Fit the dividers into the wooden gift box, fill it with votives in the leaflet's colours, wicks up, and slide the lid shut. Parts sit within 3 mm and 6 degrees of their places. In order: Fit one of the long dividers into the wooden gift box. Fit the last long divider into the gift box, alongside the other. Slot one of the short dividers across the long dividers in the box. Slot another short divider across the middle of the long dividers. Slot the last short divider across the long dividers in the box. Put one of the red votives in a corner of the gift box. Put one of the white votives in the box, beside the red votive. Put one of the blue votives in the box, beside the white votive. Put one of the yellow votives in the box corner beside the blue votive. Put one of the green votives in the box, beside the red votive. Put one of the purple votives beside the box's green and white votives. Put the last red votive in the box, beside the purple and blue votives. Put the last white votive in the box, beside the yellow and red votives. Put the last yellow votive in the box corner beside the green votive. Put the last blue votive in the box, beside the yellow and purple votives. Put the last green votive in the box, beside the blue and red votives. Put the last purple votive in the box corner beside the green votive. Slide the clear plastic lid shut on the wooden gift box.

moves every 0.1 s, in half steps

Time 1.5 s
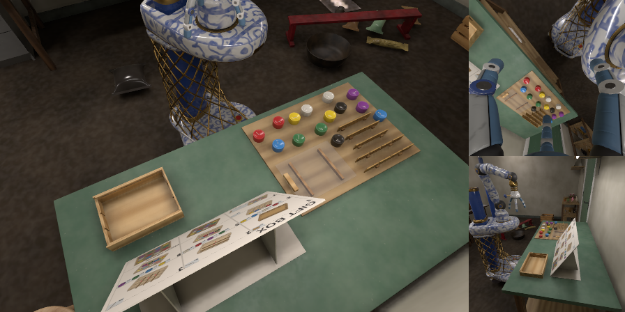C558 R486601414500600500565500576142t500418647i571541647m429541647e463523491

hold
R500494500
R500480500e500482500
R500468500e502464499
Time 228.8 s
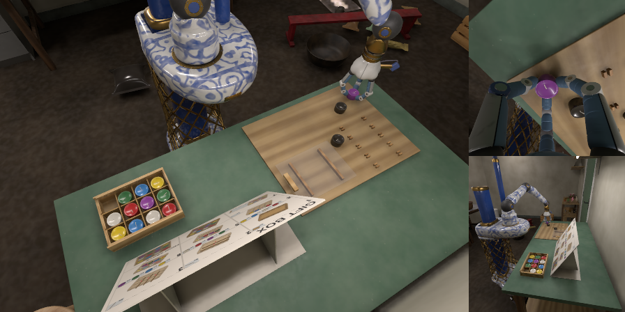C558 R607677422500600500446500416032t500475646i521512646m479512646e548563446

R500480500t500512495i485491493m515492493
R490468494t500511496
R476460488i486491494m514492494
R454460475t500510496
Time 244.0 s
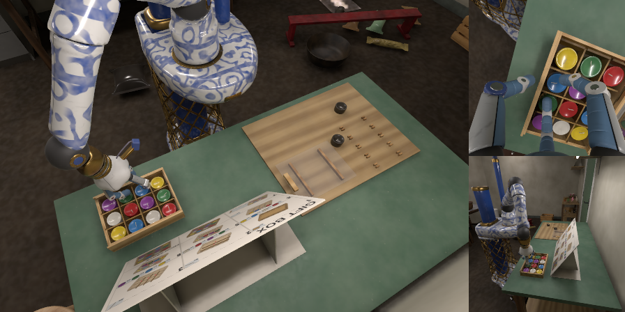C558 R430672332518597518530512406044t500470646i527516647m475515646e451550363

R503502503m496502502
R503502503
R501502504
R501502504m495502502
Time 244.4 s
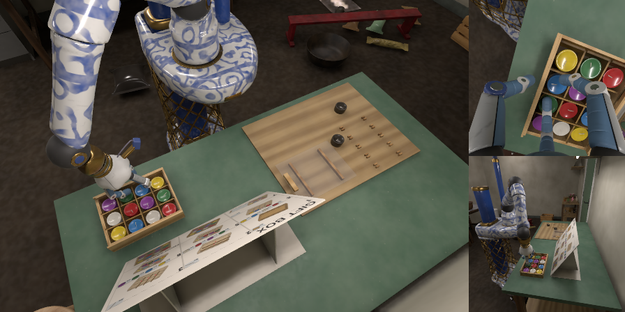C558 R431672332518597518531512406044t500470646i527516647m475515646e451549364

R501500502
R500494500
R500484500
R500474500
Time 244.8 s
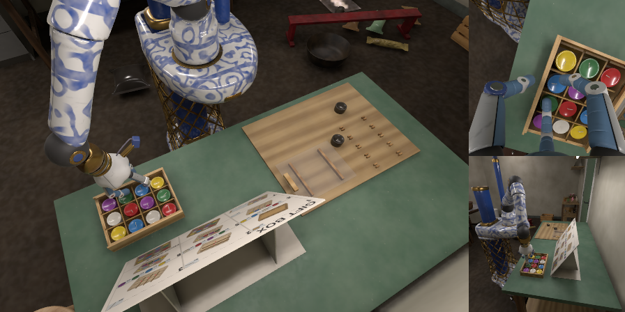C558 R431670333518597518531512406047t500470646i527516647m471517648e451548364

R500470500m502499499
R500480500
R500492500
hold
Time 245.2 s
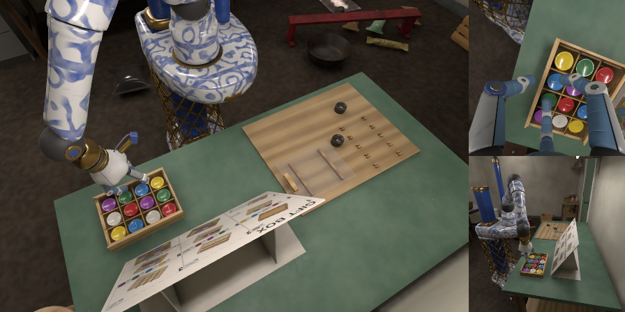C558 R431667333518597519531512406046t500470646i527516647m473516647e452546366

hold
R494512493
R490522486
R491526490
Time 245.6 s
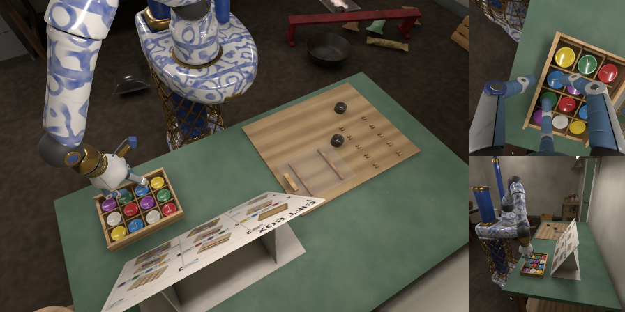C558 R430670331518597519531513406046t500470646i527516647m473515647e451548364

R496522495
R500516500
R500508500
R501504504
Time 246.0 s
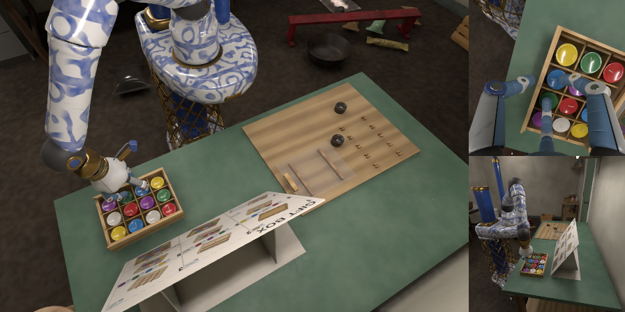C558 R429672330518597518530512406045t500470646i527516647m474515646e450551363

R502504506
R502502508
R502502508
R502502506
